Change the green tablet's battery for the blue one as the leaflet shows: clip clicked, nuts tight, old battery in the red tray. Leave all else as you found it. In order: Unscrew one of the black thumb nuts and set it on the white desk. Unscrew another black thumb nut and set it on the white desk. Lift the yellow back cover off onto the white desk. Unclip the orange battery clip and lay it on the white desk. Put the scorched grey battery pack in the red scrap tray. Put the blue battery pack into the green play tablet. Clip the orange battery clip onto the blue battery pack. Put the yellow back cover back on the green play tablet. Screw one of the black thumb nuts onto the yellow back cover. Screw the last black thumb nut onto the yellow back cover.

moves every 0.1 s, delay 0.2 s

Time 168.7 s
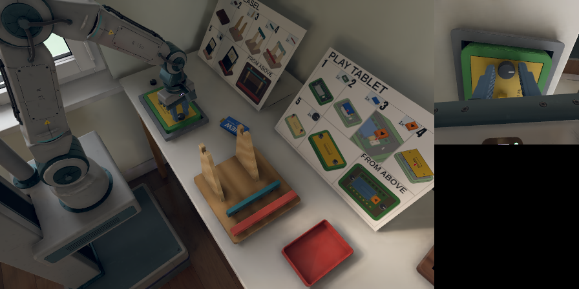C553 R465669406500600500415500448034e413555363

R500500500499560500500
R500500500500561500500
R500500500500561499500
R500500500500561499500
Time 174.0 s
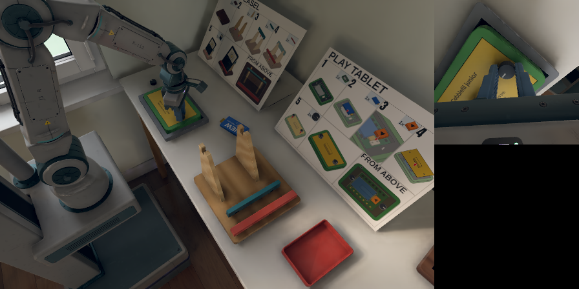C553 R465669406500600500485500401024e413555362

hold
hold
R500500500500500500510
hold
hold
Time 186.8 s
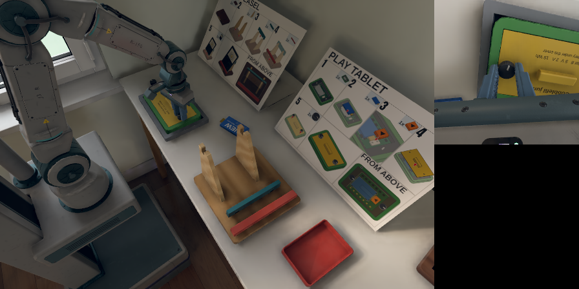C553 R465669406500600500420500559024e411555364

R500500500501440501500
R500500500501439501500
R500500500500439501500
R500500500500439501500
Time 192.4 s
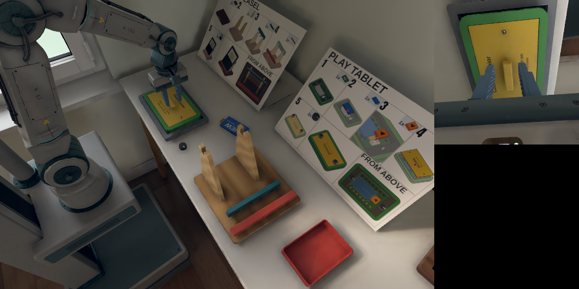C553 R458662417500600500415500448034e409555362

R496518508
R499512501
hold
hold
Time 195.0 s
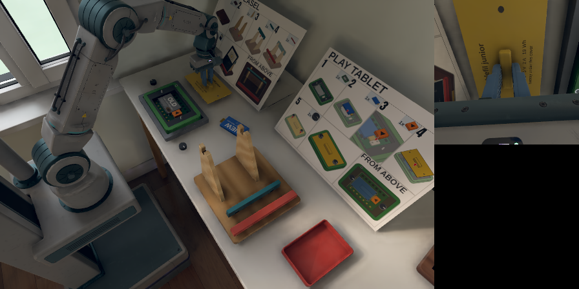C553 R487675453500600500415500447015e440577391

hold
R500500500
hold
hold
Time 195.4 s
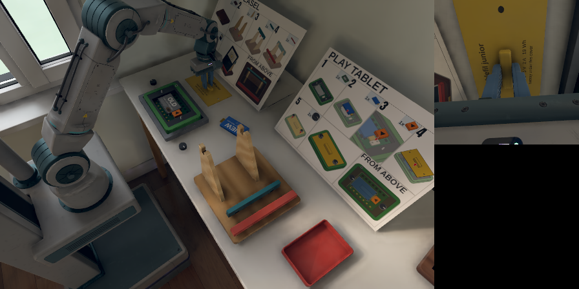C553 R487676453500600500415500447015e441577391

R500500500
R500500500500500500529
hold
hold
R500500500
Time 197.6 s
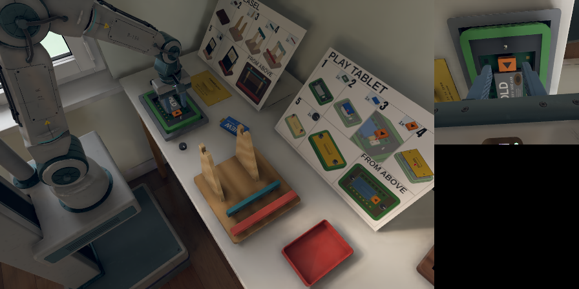C553 R462665412500600500415500447044e411555362

hold
R500502500500500500497
R500508500
R500514500
R500519500
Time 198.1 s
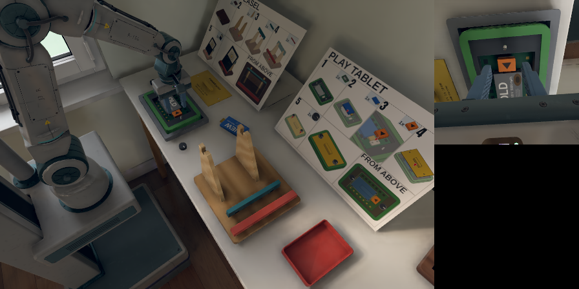C553 R462666412500600500415500447041e412555362

R500519500
R500516500
R500510500
hold
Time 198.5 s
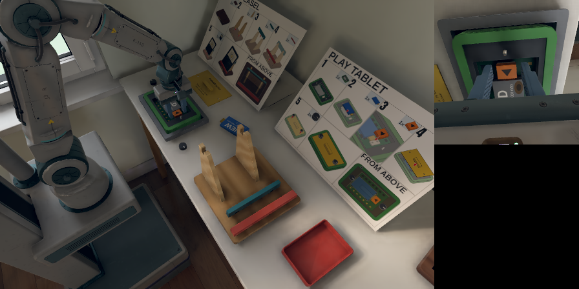C553 R462672412500600500415500447041e415556364

hold
hold
R500501500500500501460
hold
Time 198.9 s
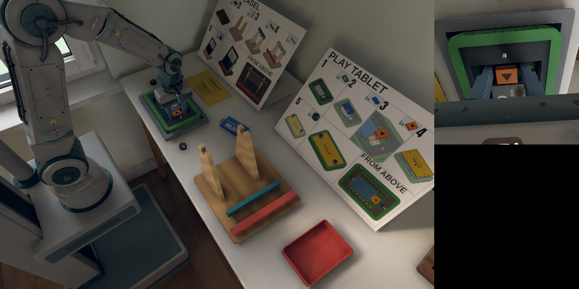C553 R462675412500600500415500447041e417557365

hold
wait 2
R500500500502500501500
R500500500505500503500
R500500500506500504500
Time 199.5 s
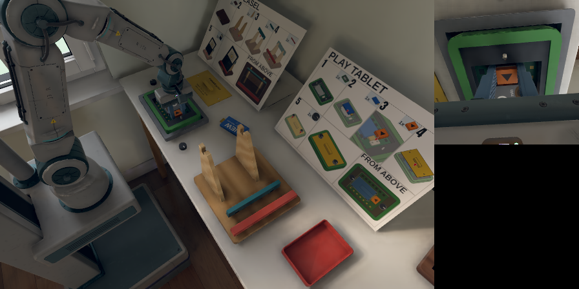C553 R462675412500600500415500447029e417557365

R500500500506501504500
hold
hold
hold
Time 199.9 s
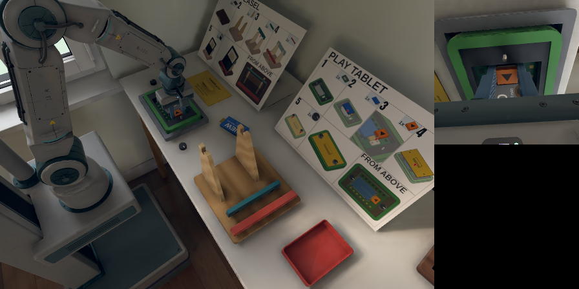C553 R462674412495600507415500447029e417557363

R500495500
R501487498
R508478493499500499500
R517474486498500499500
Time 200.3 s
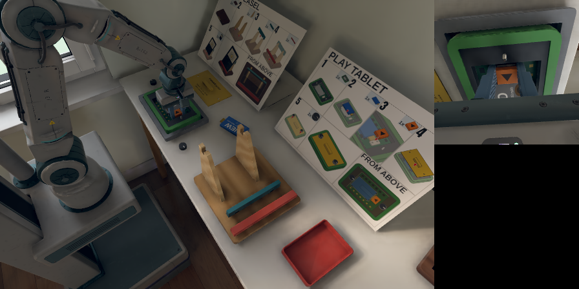C553 R462673412495600508415500447029e417557363

R531481475497500499500
R541492466496500498500
R544507463496500498500
R539518468496500498500
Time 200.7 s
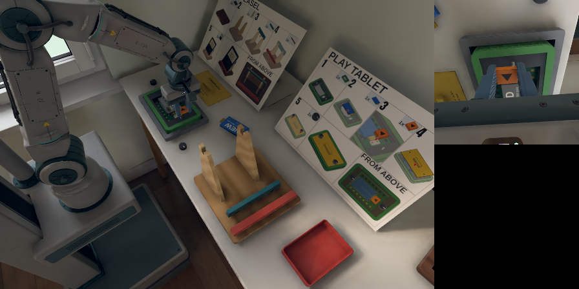C553 R470665405496600505415500447029e414555360

R526527479497500498500
R513529489
R503523497
R500516499
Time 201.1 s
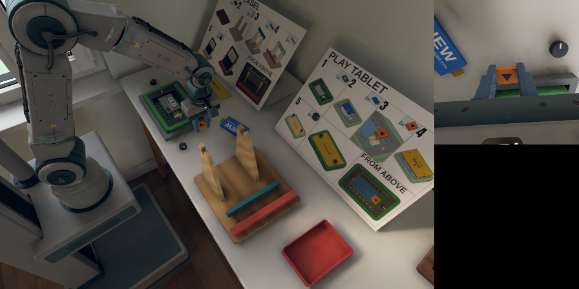C553 R484673394499600500415499447029e424558361

hold
R499503500
hold
hold
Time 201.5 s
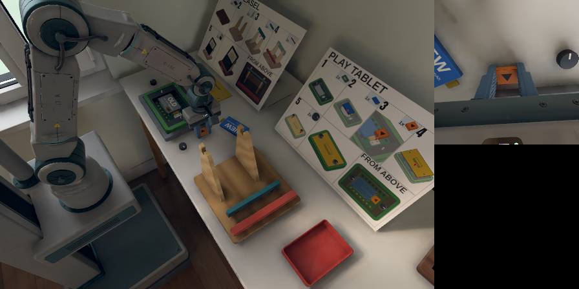C553 R485678394500600500415500447029e428560362

R500500500500500500500
hold
hold
hold
R500500500500500500535
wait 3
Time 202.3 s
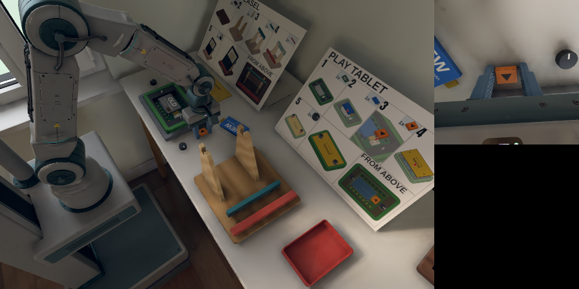C553 R485678394500600500415500447053e428560362

R500498500
R500492501
R498482503
R492471509
R483468518
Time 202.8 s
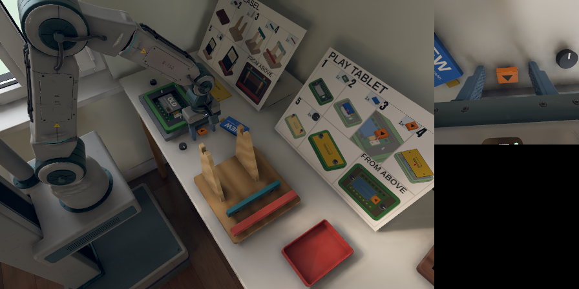C553 R485677394500600500415500447064e427560362

R471475531
R462487541
R456495547
R457499546
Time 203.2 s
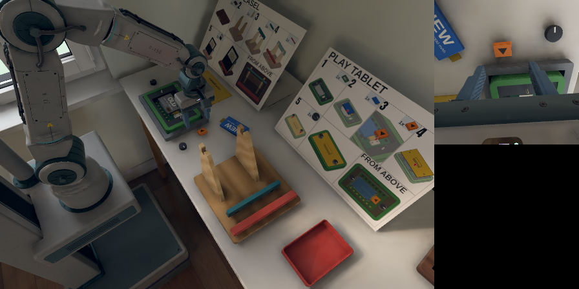C553 R478666401500600501415500447064e418556360

R460500543
R466501537
R475503527
R485504516
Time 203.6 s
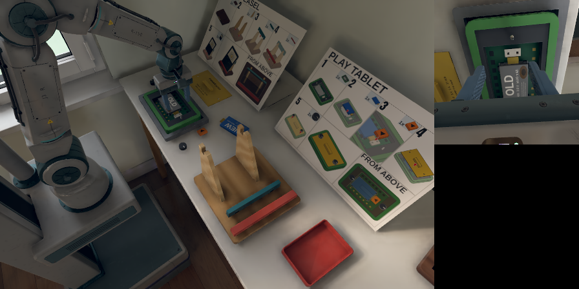C553 R459664420500600500415500447064e413556365

R493503507
R498501502
hold
hold
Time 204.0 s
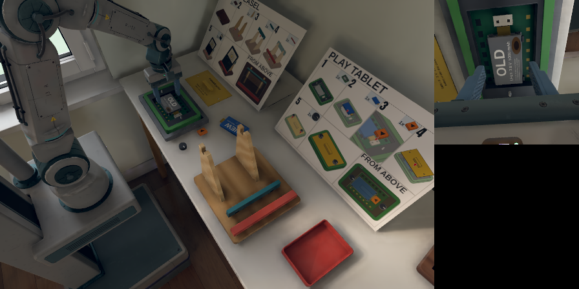C553 R453666426500600500415500447064e413556367

hold
R500508500
R500516500499500500500
R499521500
R499519500
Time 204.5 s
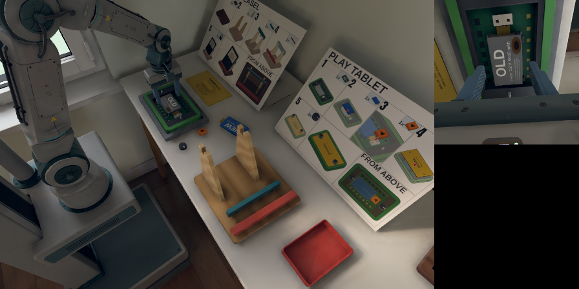C553 R453668426500600500415500447064e413556367

R499512500
R500505500
hold
hold
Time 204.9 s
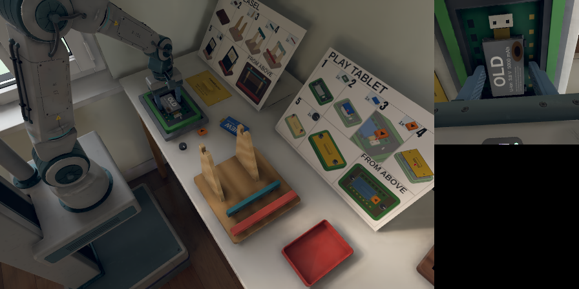C553 R453674426500600499415499447064e417558370

R500500500500500500460
R500500500500500500460
R500500500500500500460
R500500500500500500490
R500496500500500500490
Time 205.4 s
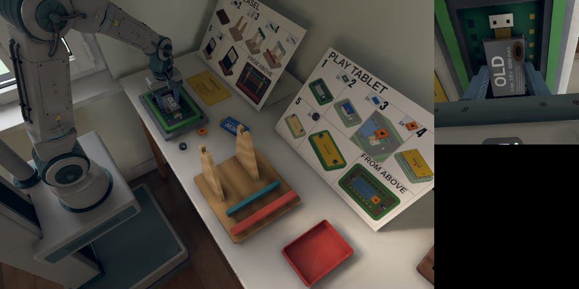C553 R452674426500600499415499447051e417558370

R501488500500500500490
R502475499501501499500
R504461498500504499500
R514454493500507500500
R530455486500510501500
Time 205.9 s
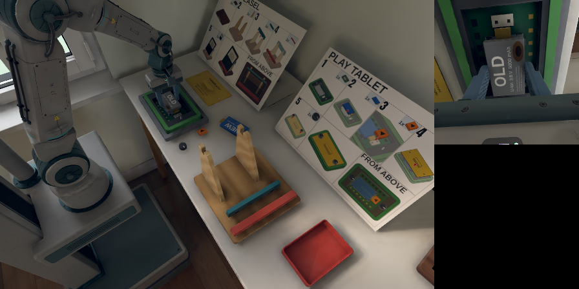C553 R453669426500600500415500448051e415557368

R546466478500513501500
R555480474500514500500
R560493472500514500500
R561499471500514500500
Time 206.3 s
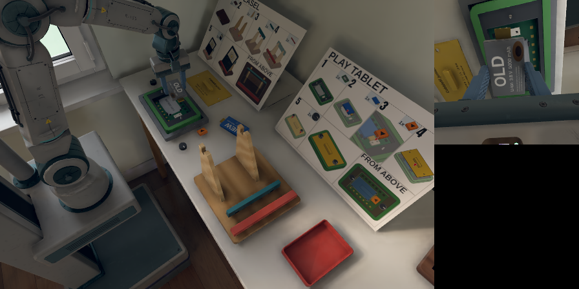C553 R464652422500600500409500459051e411555363

R562500471500515499500
R561500471499516499500
R561500471499516499500
R561500471500516500500
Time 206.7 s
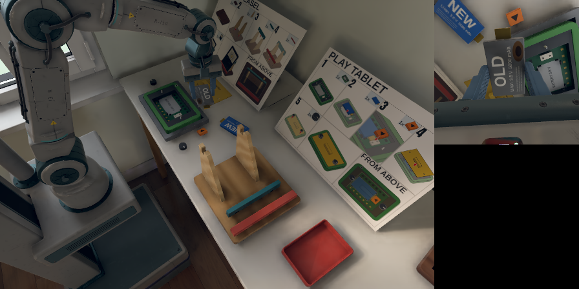C553 R488650411499600500402499478051e422558364

R561500471500517500500
R561500470500517499500
R558501466500517499500
R554500460500517499500
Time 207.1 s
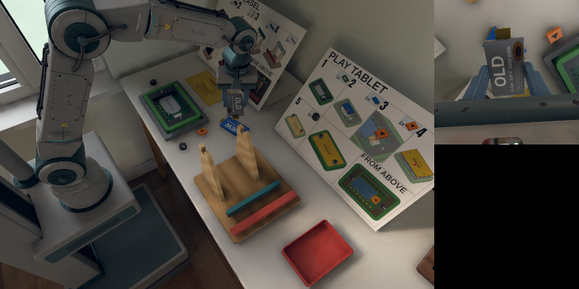C553 R513650400499600500400499501051e437565366

R546500452500517500500
R537500446500517500500
R526500439500517499500
R516500435500517499500
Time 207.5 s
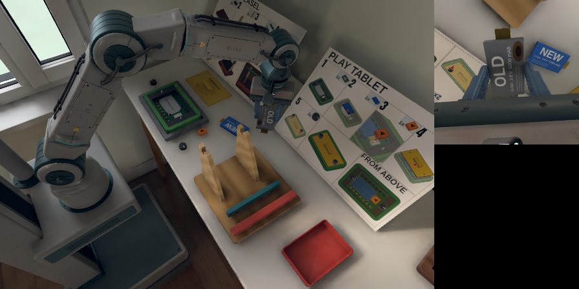C553 R536650385499600500403499525051e452575364

R509499434500516499500
R505499433500516500500
R504500433500516500500
R504500432499516500500
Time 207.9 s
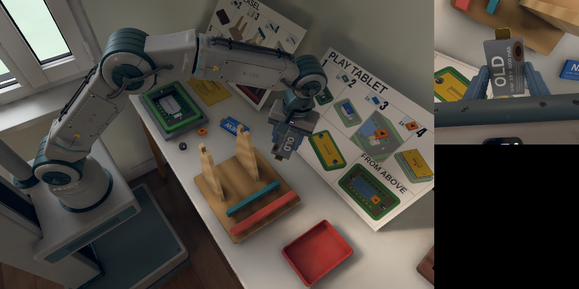C553 R544650359500600500412500547051e458578355

R504500432499515500500
R504500433500515500500
R504500432500515500500
R504500433500514500500
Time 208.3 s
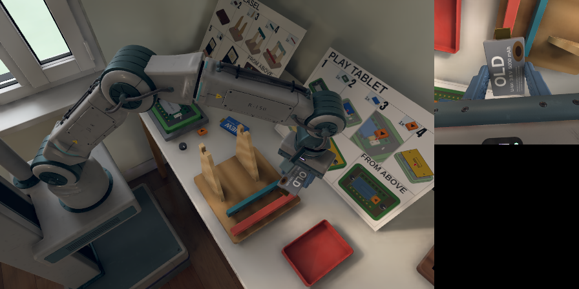C553 R547650332500600500424500565051e461580345

R504504436500513500500
R504513443500512500500
R503521457499509500500
R502523476499506500500
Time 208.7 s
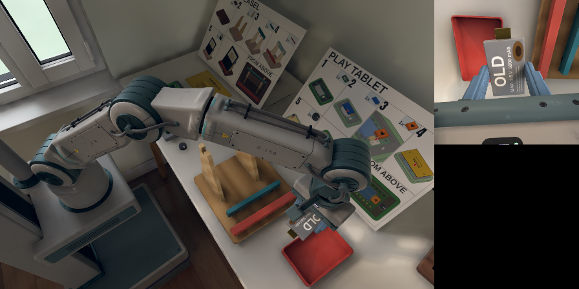C553 R549651305500600500439499579051e466588333

R501517491499504499500
R500508498
hold
R500499501
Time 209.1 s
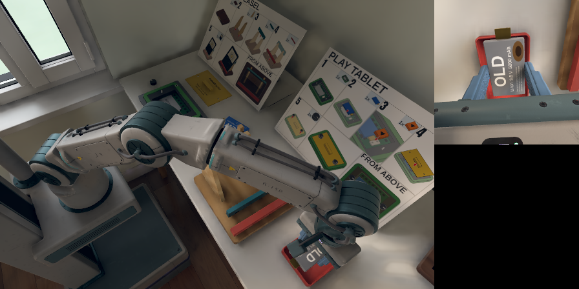C553 R550659293500600500447500585051e469595326

R500500501
R501501501
R505504503
R511510506501500500500
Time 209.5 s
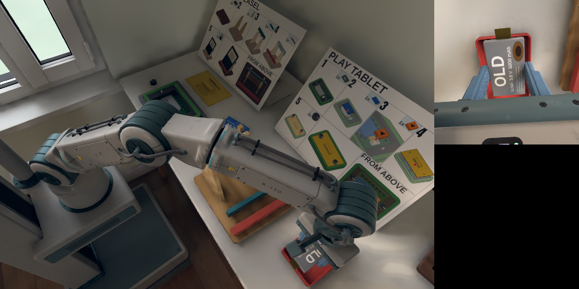C553 R550660293500600499447501585051e469594327

R520518509
R525524511
R520529509
R511530505
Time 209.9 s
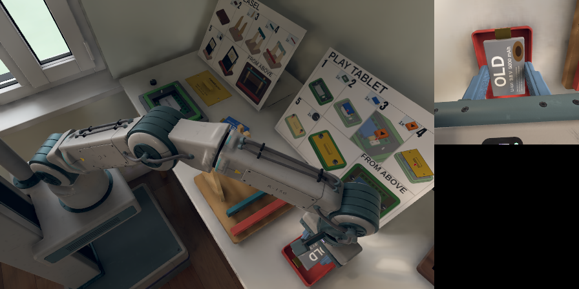C553 R555664295500600500447500585051e473600326

R503523501
R501515501
R500507501
hold
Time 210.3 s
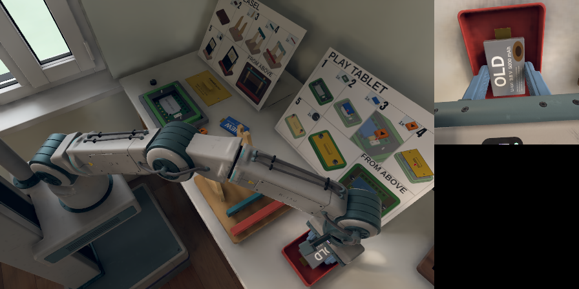C553 R560675298500600500447500585051e477609327

hold
R500500500
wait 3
R500500500500500500511
hold
hold
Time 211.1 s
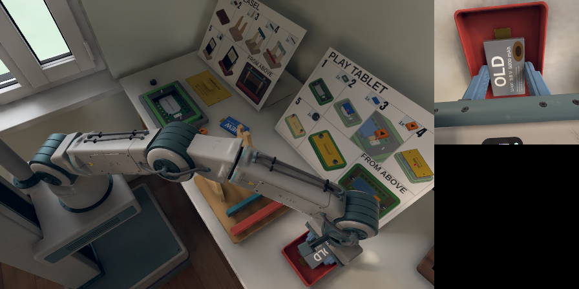C553 R560676298500600500447500585051e478609327

hold
R500497500
R500491500
R500480502500501500500
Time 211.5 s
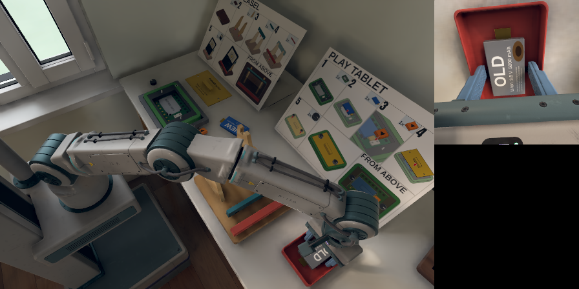C553 R560676298500600500447500585062e478609327

R499464506500505500500
R498454516500509500500
R495455535500512500500
R492467552500514500500
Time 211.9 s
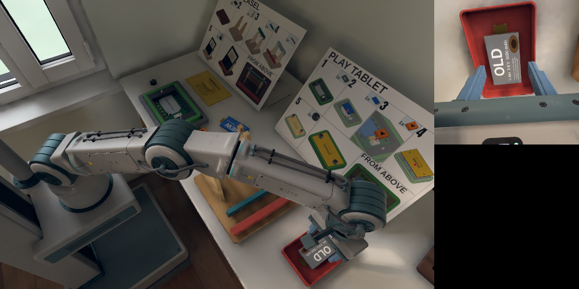C553 R560666299500600500451500587062e477607327

R490481564499516500500
R489492568499517501500
R489498569500518501500
R490500569500518500500
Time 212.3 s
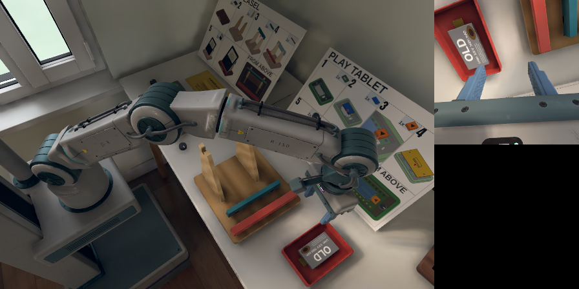C553 R556654321500600500470500595062e471594338

R490500569500518500500
R489500569500518500500
R487500568500519500500
R483499567500519500500
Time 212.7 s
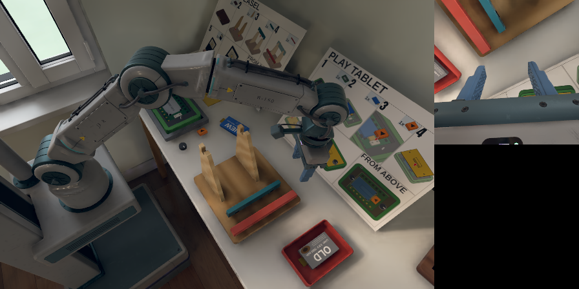C553 R551654348500600500495500600062e465585354

R477499566500519500500
R469499561500518500500
R460499556500518500500
R453500549500517500500
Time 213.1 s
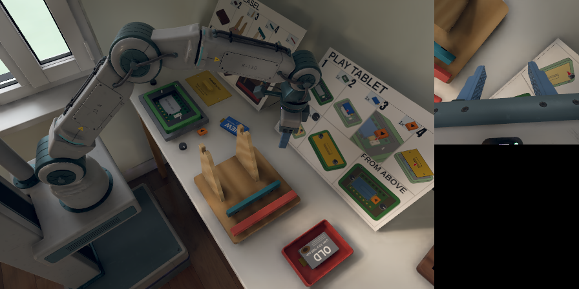C553 R541654378500600500524500597062e455578370

R446500544501517500500
R445505538500516500500
R451516532500514500500
R462526525500512501500
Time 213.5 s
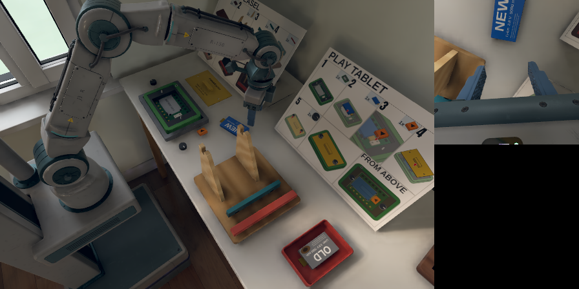C553 R523654394500600500544500590062e443571376

R478529514500508501500
R491522506500505501500
R498512502
hold
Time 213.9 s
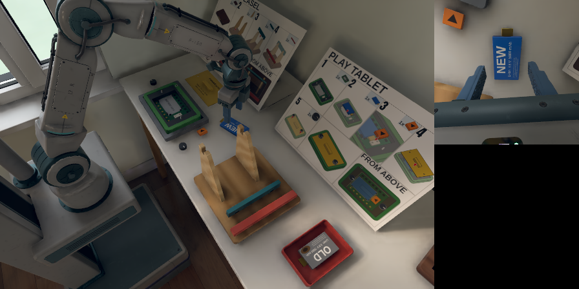C553 R509664402500600500557500582062e433567379

R500500499
hold
R501500499500500500504
R502504499500501500500
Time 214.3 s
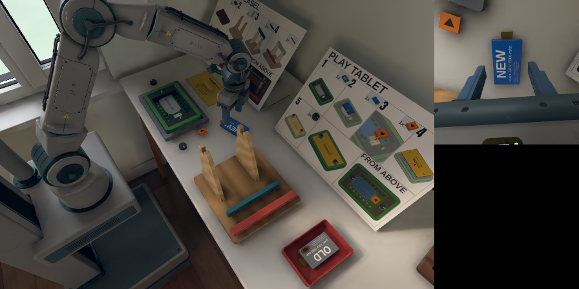C553 R509666402500600500558500582062e434568380

R503510497500503499500
R504518496500505500500
R505523495500507500500
R505523497
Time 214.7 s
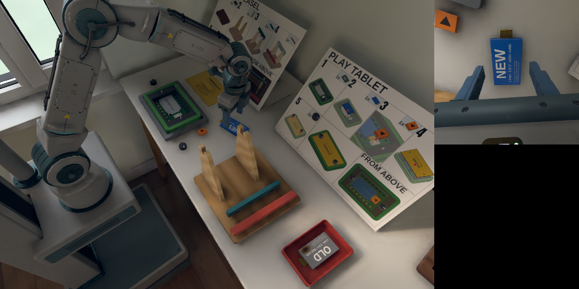C553 R510669402500600500560500580066e435568380

R502519498
R500510499
R500504500
hold
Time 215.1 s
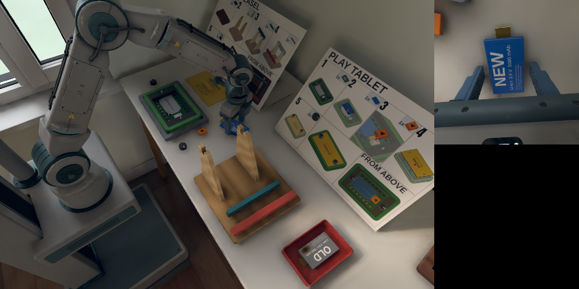C553 R511677401500600500564500577066e439571382

hold
hold
R500500500500500500460
R500500500500501500460
R500500500500501500460
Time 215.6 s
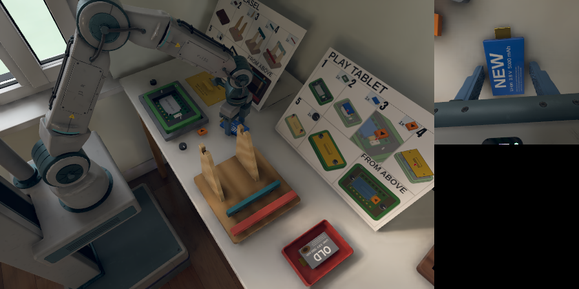C553 R511677401500600500564500577058e439572383

R500500500500500500490
R500497500500499500490
R500490500500497500490
R497481501501489500500
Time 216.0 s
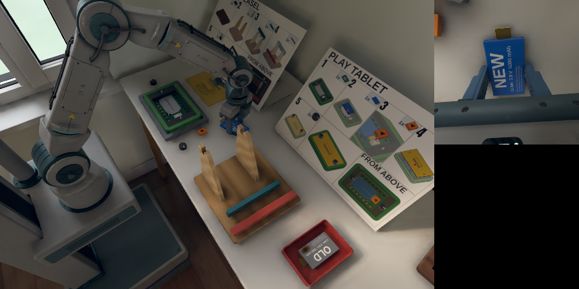C553 R511677401500600500564500576051e439572383

R490471504501475500500
R480468509500461500500
R469475515500450500500
R461485519500445500500
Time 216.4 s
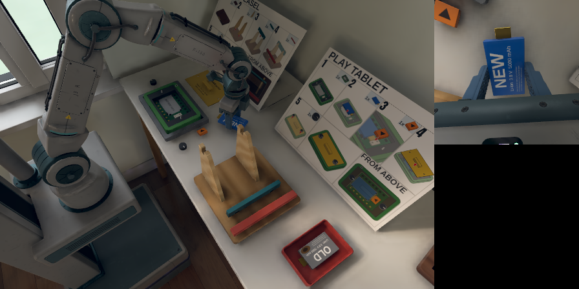C553 R509669402500600501545499589051e436569380

R458493520500443500500
R457497520500442500500
R459500520500442501500
R459500519500443501500
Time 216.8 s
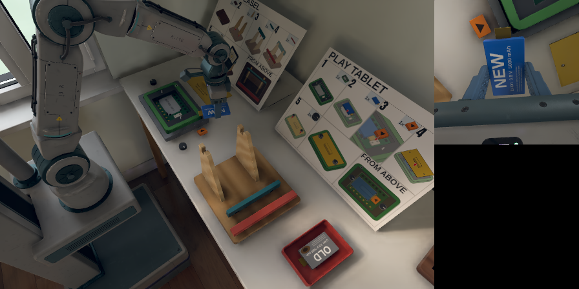C553 R493663409501600500470500595051e426562373

R460500519500443500500
R459499519500443500500
R457499520500442501500
R457500521500444501500
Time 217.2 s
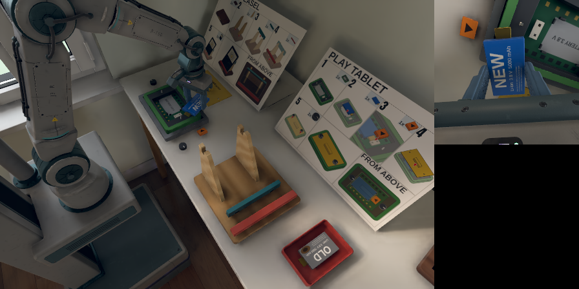C553 R474664417500600500406500535051e418558368

R457501520500447500500
R461503518500454500500
R472507513500467500500
R484509508501481501500
